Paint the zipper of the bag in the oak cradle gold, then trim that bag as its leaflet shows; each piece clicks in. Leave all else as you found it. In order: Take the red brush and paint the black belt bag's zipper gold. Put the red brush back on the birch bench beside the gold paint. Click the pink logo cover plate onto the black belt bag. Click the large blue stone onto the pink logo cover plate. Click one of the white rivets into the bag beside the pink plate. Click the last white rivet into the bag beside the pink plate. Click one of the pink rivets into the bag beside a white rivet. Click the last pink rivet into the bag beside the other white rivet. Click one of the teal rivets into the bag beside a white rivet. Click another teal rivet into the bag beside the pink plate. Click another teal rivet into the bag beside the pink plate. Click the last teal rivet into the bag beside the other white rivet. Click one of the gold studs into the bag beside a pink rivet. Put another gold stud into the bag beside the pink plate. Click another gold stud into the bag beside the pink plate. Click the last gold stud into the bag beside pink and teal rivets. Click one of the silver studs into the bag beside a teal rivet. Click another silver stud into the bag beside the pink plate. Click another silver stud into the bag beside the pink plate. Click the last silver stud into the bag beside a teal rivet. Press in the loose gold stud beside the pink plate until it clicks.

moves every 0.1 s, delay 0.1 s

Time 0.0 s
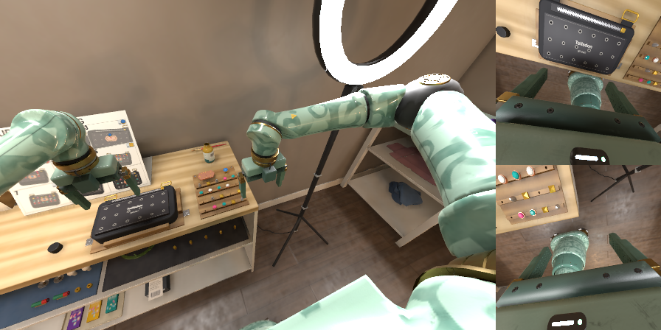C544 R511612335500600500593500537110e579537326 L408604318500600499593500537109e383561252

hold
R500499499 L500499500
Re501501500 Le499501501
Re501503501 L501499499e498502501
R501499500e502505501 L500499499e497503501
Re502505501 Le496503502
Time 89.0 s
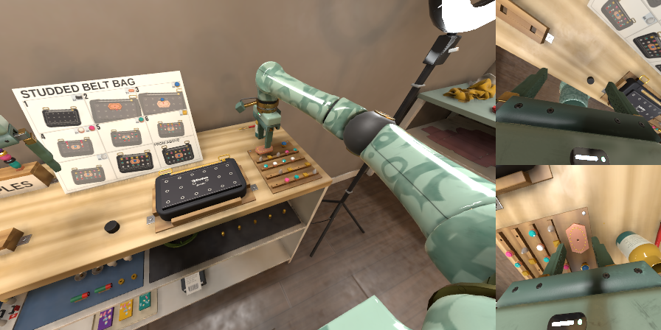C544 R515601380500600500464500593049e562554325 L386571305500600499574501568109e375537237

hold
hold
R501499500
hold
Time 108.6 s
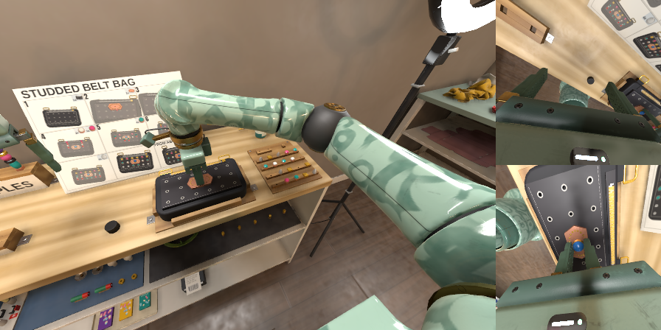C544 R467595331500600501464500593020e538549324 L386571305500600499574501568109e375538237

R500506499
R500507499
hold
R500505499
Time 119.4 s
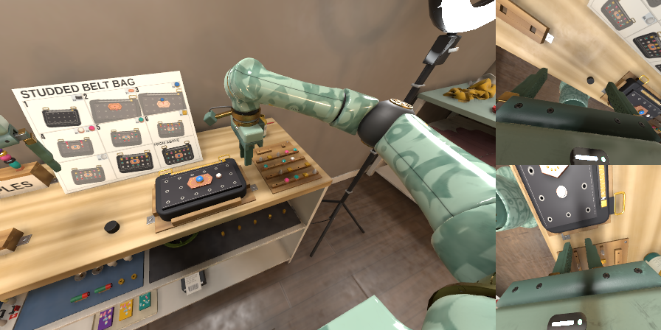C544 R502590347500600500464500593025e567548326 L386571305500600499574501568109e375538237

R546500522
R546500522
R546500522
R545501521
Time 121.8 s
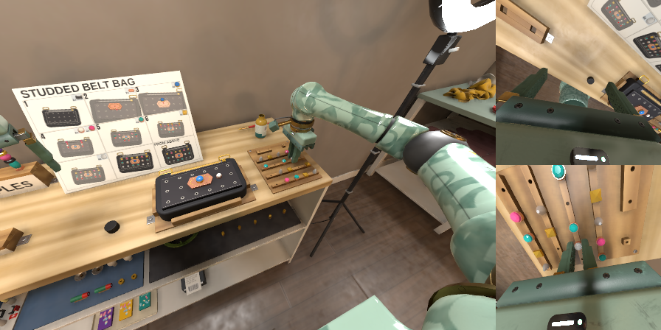C544 R540608365500600500464500593014e592559316 L386571305500600499574501568109e375537237

hold
hold
R500494500
R500486500
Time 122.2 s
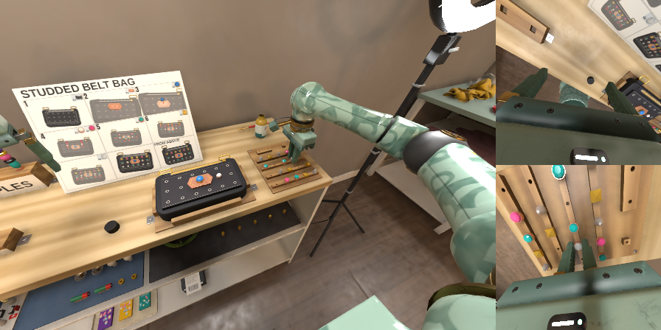C544 R540607365500600500463500593014e592558316 L386571305500600499574501568109e375537237

R500476499
R499468498
R491462495
R480460490
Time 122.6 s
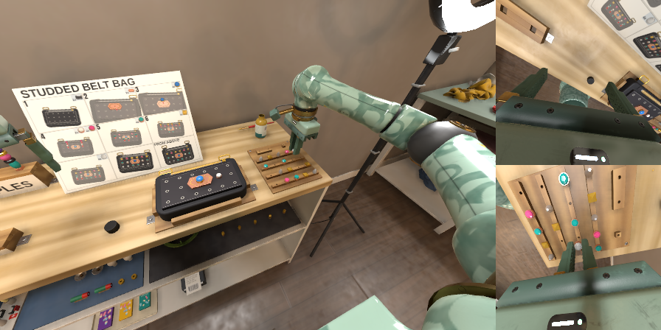C544 R538594365500600500464500593014e591552318 L386571305500600499574501568109e375537237

R467471484
R456485480
R452495478
R452499477
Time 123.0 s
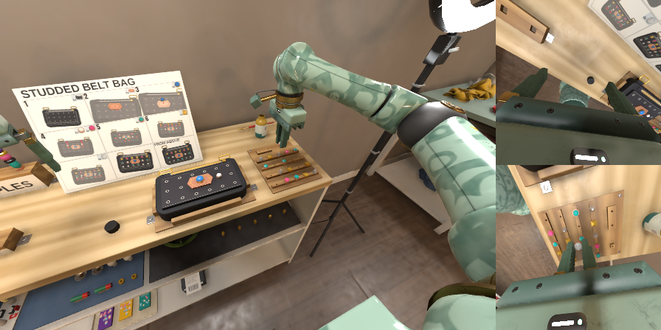C544 R523586358501600500464500593014e585547321 L386571305500600499574501568109e375537237

R452499477
R451499477
R451499477
R452500477e461500504
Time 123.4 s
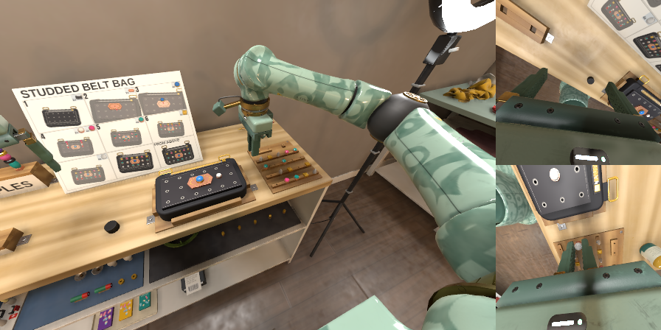C544 R502586348501600500464500593014e571545325 L386571305500600499574501568109e375537237

R452499477e459500502
R452499477e458498500
R452499477e457497497
R452500477e456498494
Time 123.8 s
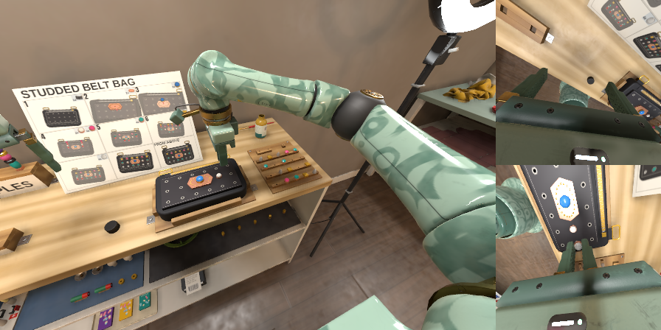C544 R480586338501600500464500593014e552544326 L386571305500600499574501568109e375538237

R452499477e455498491
R454500478
R462504483
R473508487
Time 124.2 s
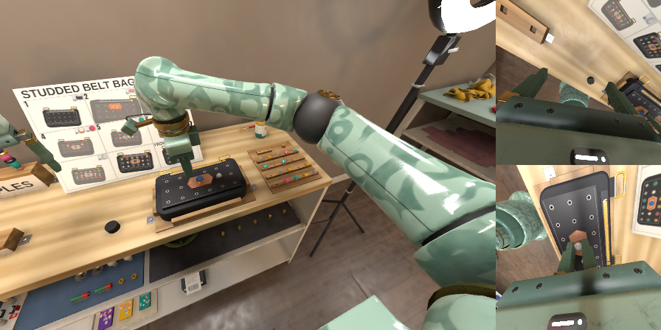C544 R460586329501600500464500593014e532543322 L386571305500600499574501568109e375538237

R486509493
R496507498
R501506500
R502505500
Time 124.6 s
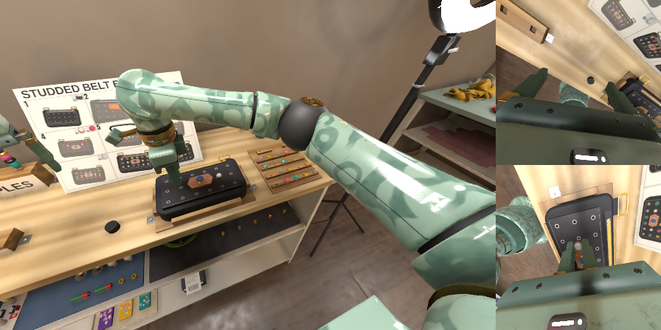C544 R454590326500600500464500593014e525545319 L386571305500600499574501568109e375538237

R501503500
hold
hold
hold
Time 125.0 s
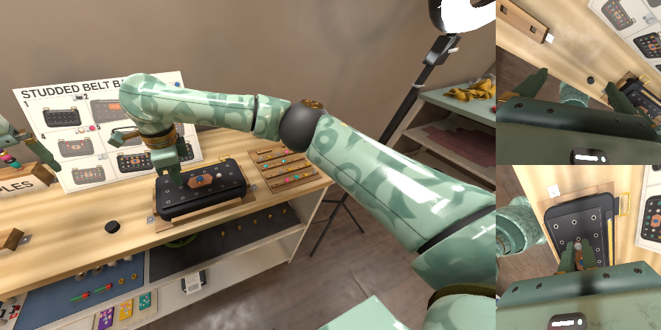C544 R454591326500600500464500593014e525546320 L386571305500600499574501568109e375538237

R500504500
R500508500
R500509500
R500507500
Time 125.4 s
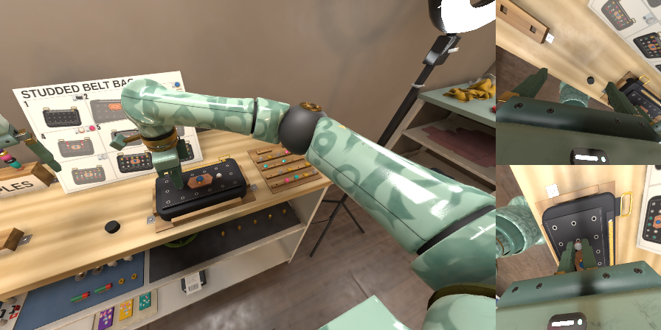C544 R454594327500600500464500593014e525548319 L386571305500600499574501568109e375538237

R500505500
R501505499
R501503499
hold
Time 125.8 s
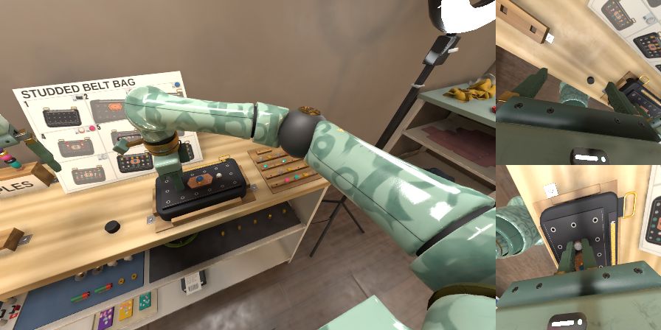C544 R454596327500600500464500593014e525549319 L386571305500600499574501568109e375538237

hold
hold
R500503500
R500507500
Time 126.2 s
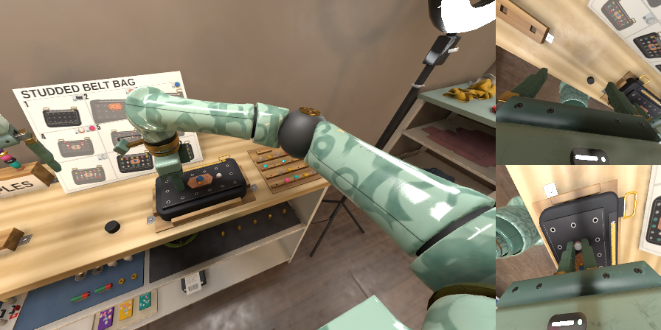C544 R454596327500600500464500593014e525549319 L386571305500600499574501568109e375538237

R500507499
R500508500
hold
R500505500
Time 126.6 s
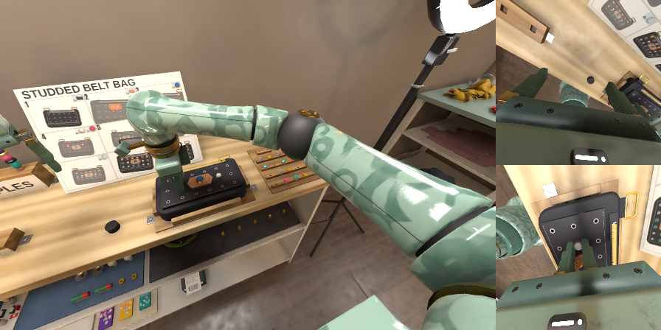C544 R454598327500600500463500593014e525550320 L386571305500600499574501568109e375538238

R501501500
R501496500
R500495500
hold
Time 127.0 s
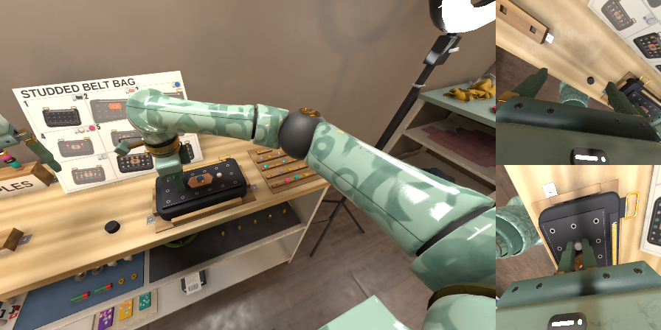C545 R454597327500600500464500593014e526550319 L386571305500600499574501568109e375538237

hold
hold
hold
R501500500
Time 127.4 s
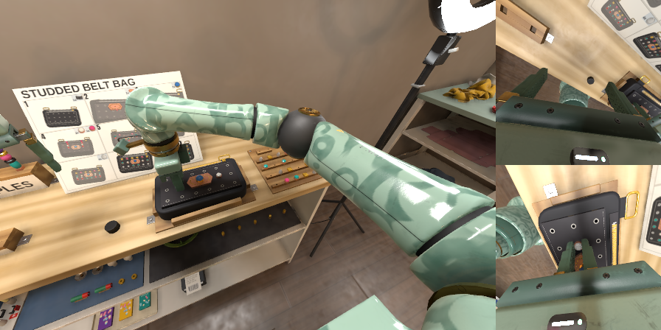C544 R454597327500600500464500593014e525549319 L386571305500600499574501568109e375538237

R501501500500500500510
R500501500500500500507
hold
hold
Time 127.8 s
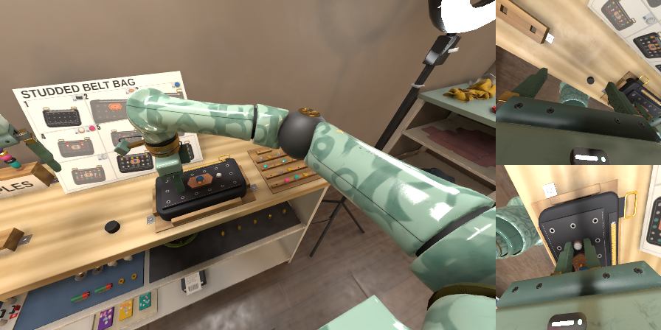C544 R454597327500600500464500593021e525550319 L386571305500600499574501568109e375538237

hold
R501499499
hold
hold
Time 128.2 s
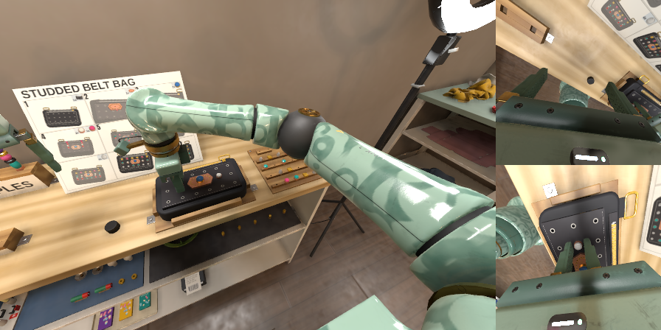C544 R454597327500600500464500593021e525550319 L386571305500600499574501568109e375538237

hold
R503487500
R508476501500500500504
R524481504
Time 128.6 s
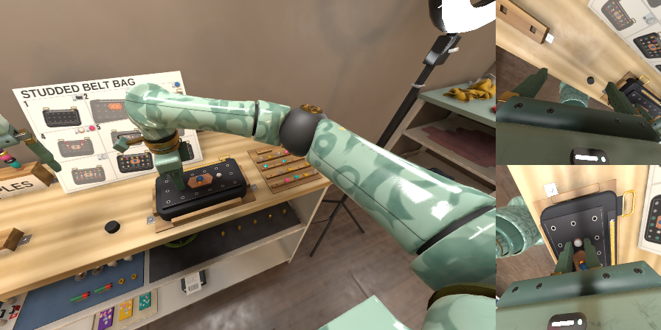C544 R455593327500600500464500593021e526548320 L386571305500600499574501568109e375538237

R541493507
R550498509
R552500509e549504510
R551500508e548505506
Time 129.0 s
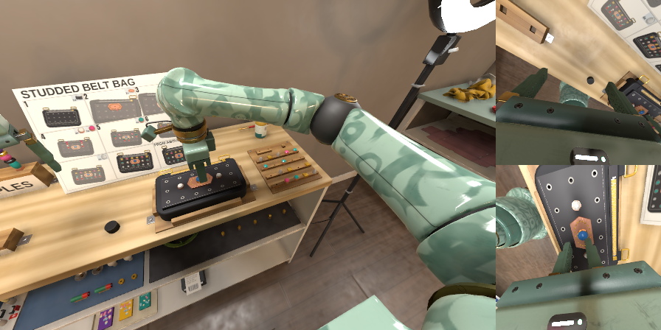C544 R472590330499600501464499593025e541545325 L386571305500600499574501568109e375538237

R550500508e548503503
R550501509e547502499
R551501509e547502496
R551500508e546502493
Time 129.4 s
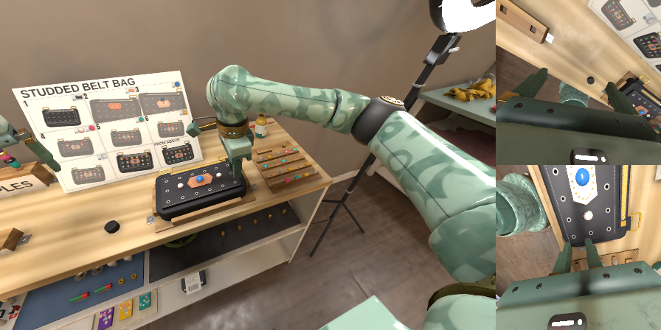C544 R497590335499600500464499593025e568547326 L386571305500600499574501568109e375537237

R551501508
R551500509
R550502509
R546509508
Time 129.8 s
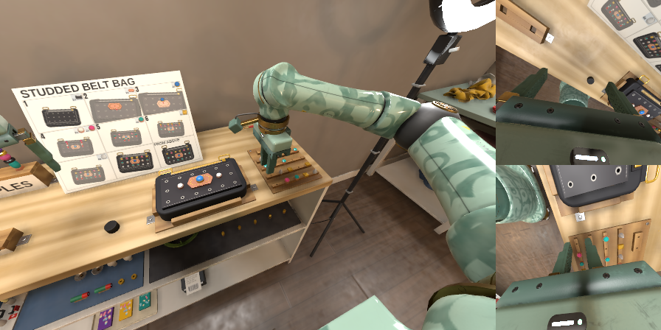C544 R517590338499600500464500593025e583547322 L386571305500600499574501568109e375537237

R540517507
R526522505
R512523502
R504517500
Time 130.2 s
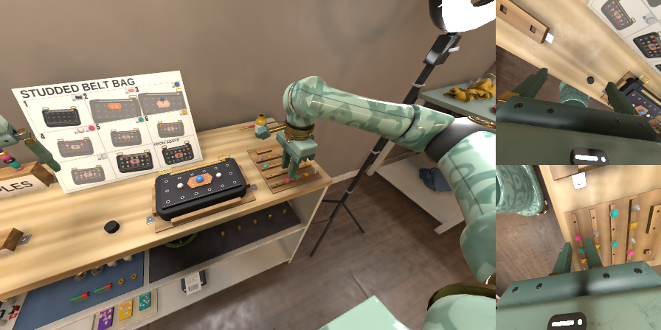C544 R531598341500600500463500593025e597551315 L386571305500600499574501568109e375537237

R501510499
R500504499
hold
hold
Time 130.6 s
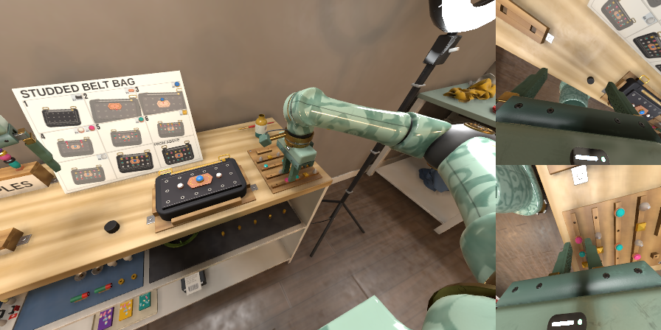C544 R531602341500600500463500593025e598554314 L386571305500600499574501568109e375537237

R500506500
R500512500
R500513499
R500510499
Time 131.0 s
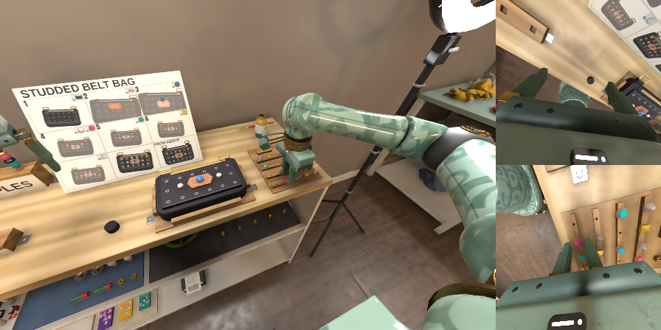C544 R531605341500600500463501593025e598555314 L386571305500600499574501568109e375537237

R500505499
hold
hold
R500499500501500500482
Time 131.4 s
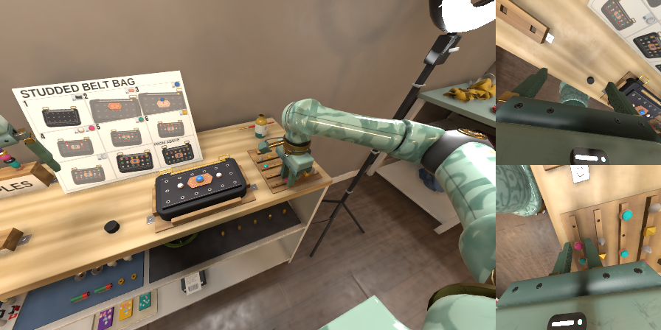C544 R531608340500600500463500593025e598557314 L386571305500600499574501568109e375537237

hold
hold
hold
hold
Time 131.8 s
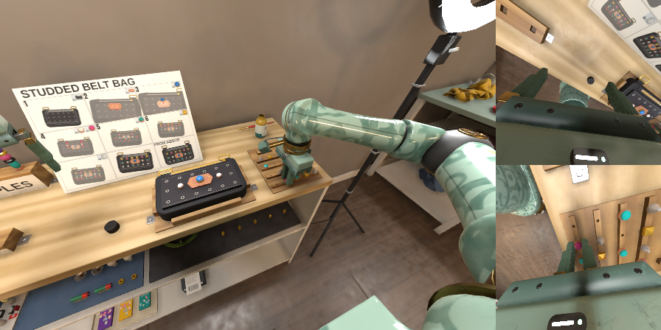C544 R531607341500600501463500593014e598557314 L386571305500600499574501568109e375537237

hold
R500495499
R500488499
R501478499
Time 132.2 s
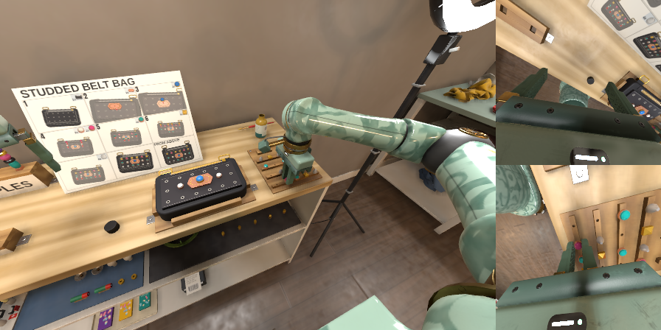C544 R531605340500600500463500593014e598555314 L386571305500600499574501568109e375537237

R499470500
R491463501
R480461501
R466471502
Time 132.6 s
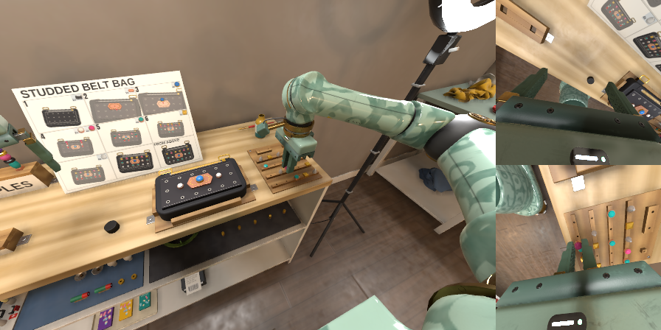C544 R528592341500600501464499593014e596550316 L386571305500600499574501568109e375537237

R456484503
R451493503
R449498503e452501514
R449500503e452503510
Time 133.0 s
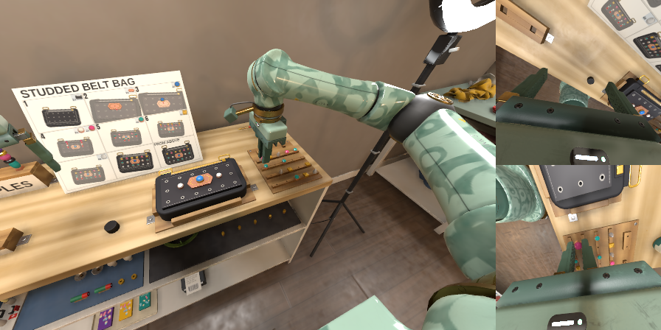C544 R506586342501600500464500593014e574544325 L386571305500600499574501568109e375537237

R449500504500500501500e451501507
R449500504e451500503
R451501503e452501500
R460504502e461504498
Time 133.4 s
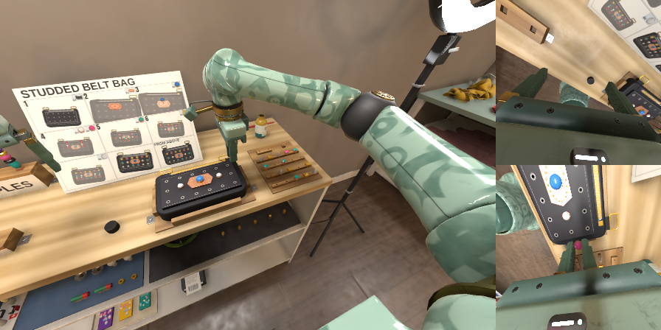C544 R487586344501600499464501593014e557544326 L386571305500600499574501568109e375538237

R472508501
R486509501
R496508501
R500506500
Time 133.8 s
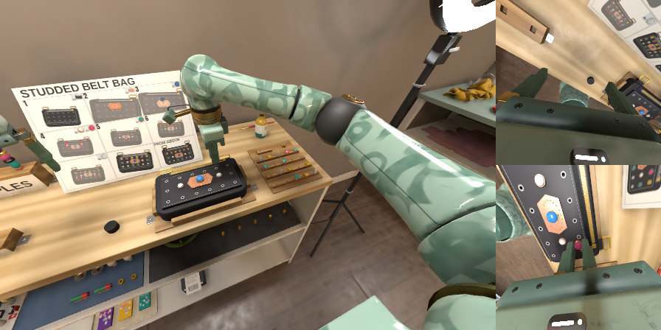C544 R476589345500600500464500593014e544546325 L386571305500600499574501568109e375537237

R501505500
hold
R500501499
hold
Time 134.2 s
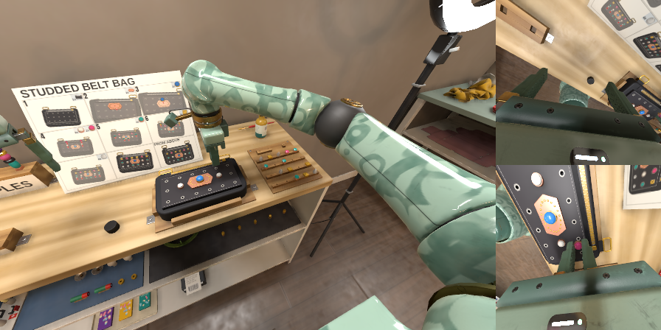C544 R476591345500600500464500593014e545547325 L386571305500600499574501568109e375537237

hold
R501503500
R501507500
R500508500
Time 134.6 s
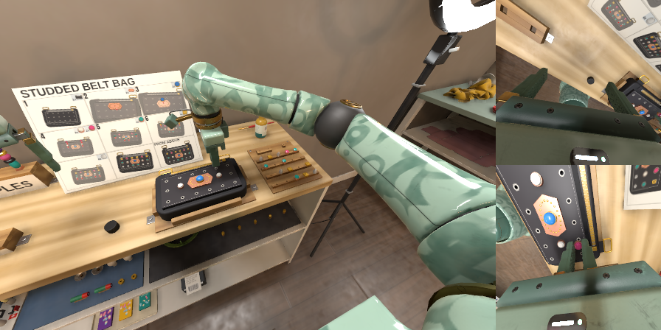C544 R476593345500600500464500593014e545549325 L386571305500600499574501568109e375537237

R500507499
R500506499
R501505500
hold
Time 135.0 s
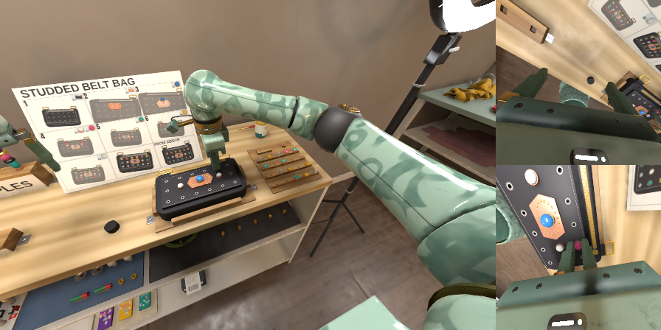C544 R476595345500600500464500593014e545550325 L386571305500600499574501568109e375537237

hold
hold
R500503499
R500507499
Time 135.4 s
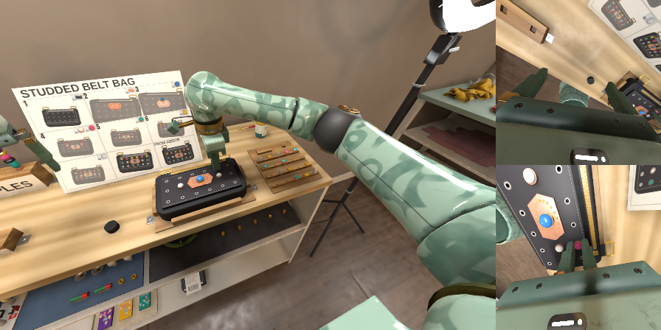C544 R476596345500600500464500593014e545551325 L386571305500600499574501568109e375537237

R500507499
R500508499
hold
R500506500
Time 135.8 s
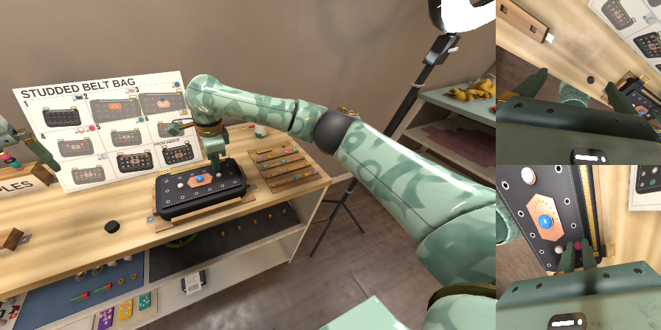C544 R476597345500600500464500593014e545552325 L386571305500600499574501568109e375537237

R501500500
R501496500
R500495499
R500495499
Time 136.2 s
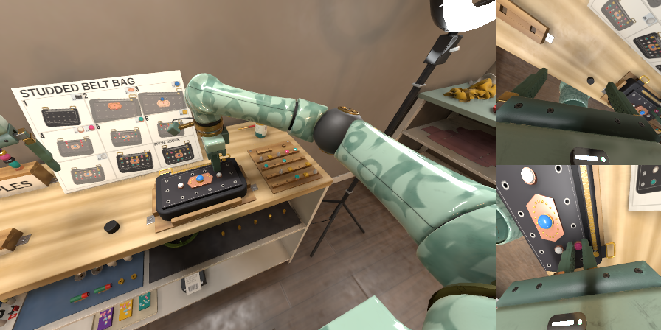C545 R476597345500600500464500593014e545551325 L386571305500600499574501568109e375537237

hold
hold
R500500499
R500501499500500500510
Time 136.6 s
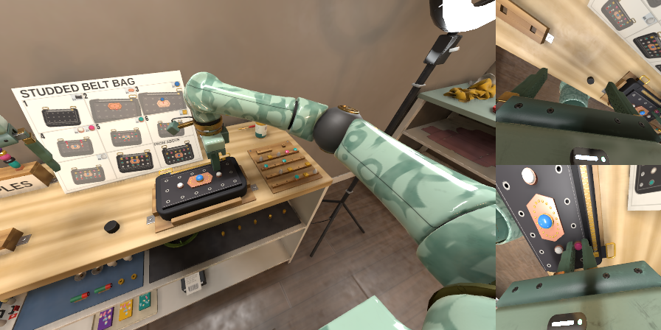C544 R476596345500600500464500593014e545551325 L386571305500600499574501568109e375537237

R500501499500500500507
hold
hold
R501499500
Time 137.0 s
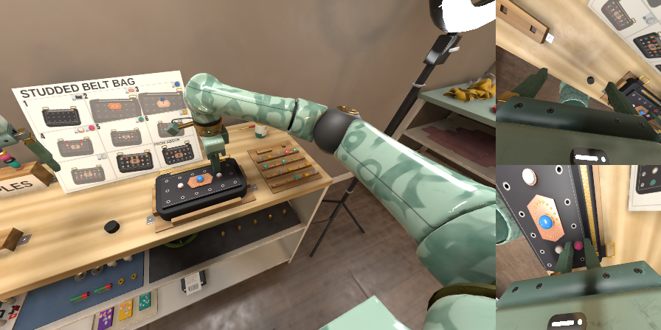C544 R476597345500600500464500593021e545551325 L386571305500600499574501568109e375537237

hold
hold
hold
R502487501
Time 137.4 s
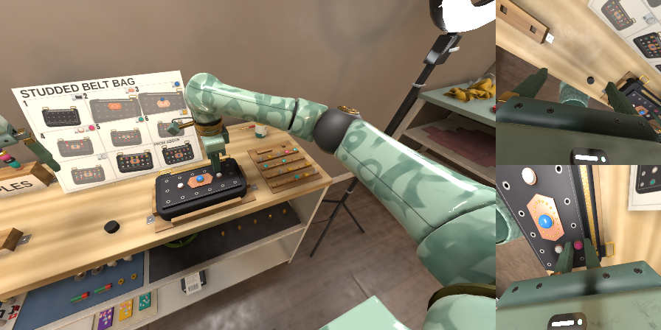C544 R476596345500600500464500593021e545551325 L386571305500600499574501568109e375537237

R507476503500500500504
R523481510
R539493518
R545499523
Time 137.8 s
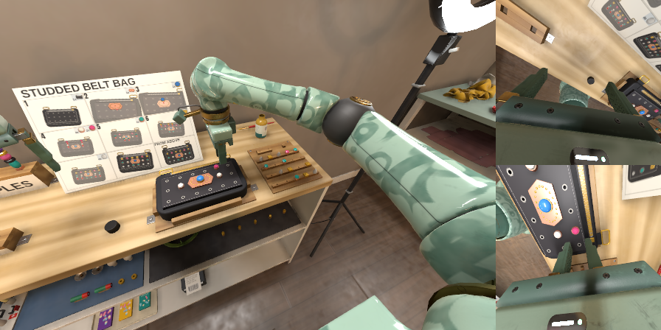C544 R483590348500600500464500593025e549547326 L386571305500600499574501568109e375537237

R546500523
R546500522500500500500
R545500521e531506496
R545500522
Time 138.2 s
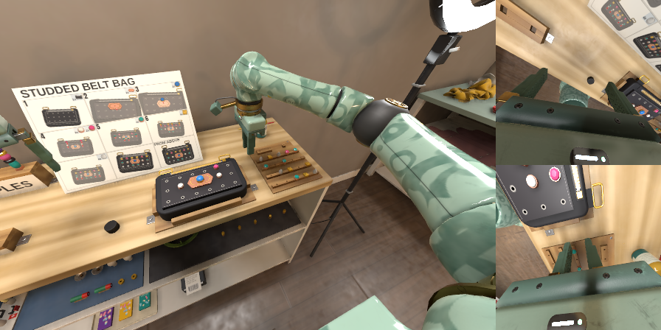C544 R503590358500600500464500593025e565548326 L386571305500600499574501568109e375537237

R545500523
R546500523
R545501522
R542508520
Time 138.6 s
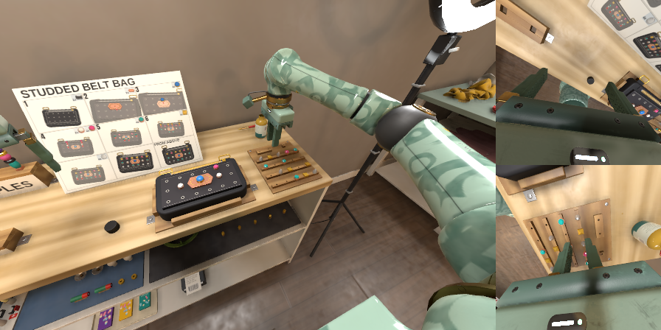C544 R526590370500600500463500593025e579550323 L386571305500600499574501568109e375537237

R536516517
R523522511
R510523505501500500500
R503518501
